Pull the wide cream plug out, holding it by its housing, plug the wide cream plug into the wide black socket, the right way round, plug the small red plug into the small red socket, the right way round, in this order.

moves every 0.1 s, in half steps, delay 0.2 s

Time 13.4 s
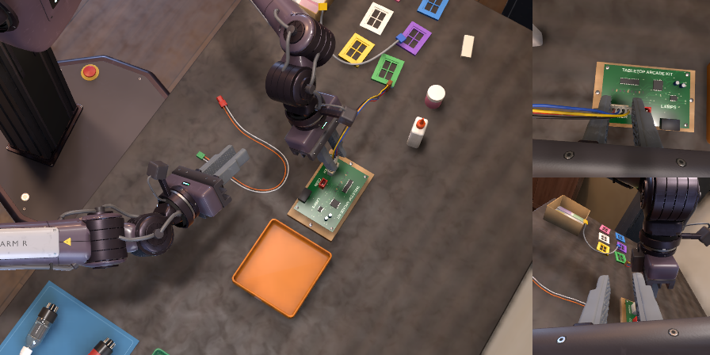C568 R487845400565519574568441456024e367803346 L530867405541586470445497416022e477833497

R527512488509496509500 L469470492469502501500
R554526474518494518500 L468470490467502502500
R565532468523492522500 L469472489467502502500
R565532468524490524500 L469472489469502501500
R563530469521492523500 L466470491469502501500
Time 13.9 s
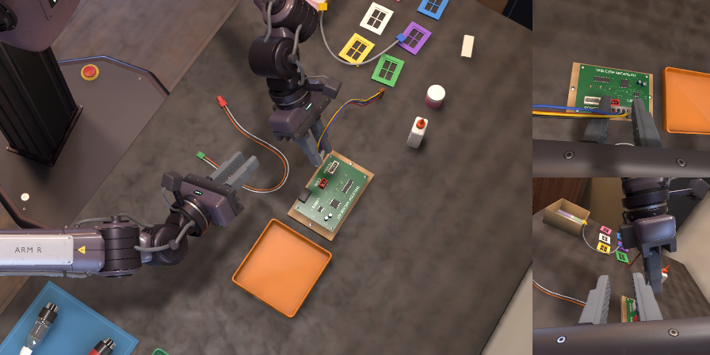C568 R493848397562518577573449454024e374809347 L523859403539577450445475420022e474840505

R558526472520492521500 L467470493470500502500
R535516484512496514500 L480480497480500501500
hold
L496498502
hold
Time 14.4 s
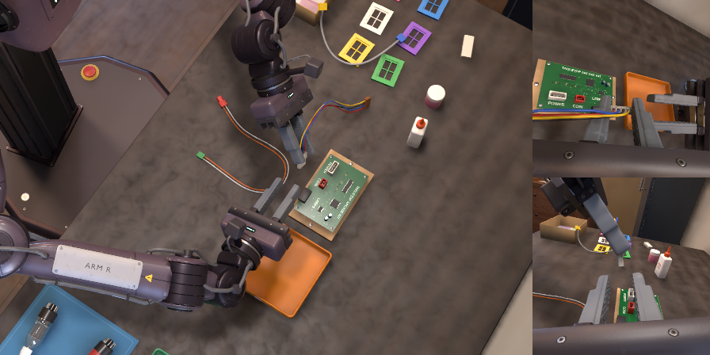C568 R509856389552513584584474452024e397816351 L515852400538562431445455430022e470846516

L499498503
hold
R500496504
R498496505
R497496504
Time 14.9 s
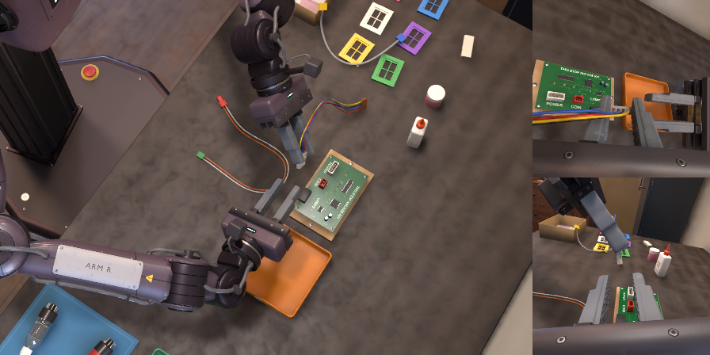C568 R509856389553513584584474452024e397816351 L515852400538562431445455430022e470846516

hold
hold
hold
R509500522500500500496
R519502540
